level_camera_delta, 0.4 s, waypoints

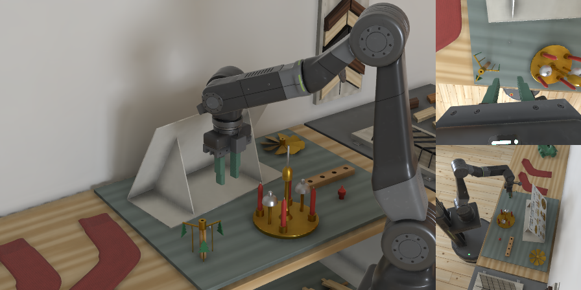R 17 786 1445, 0 100 0, 72 0 70, 36. Camera 1806, 0 44 90, 100 1 0

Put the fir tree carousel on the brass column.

R443540443500491500500
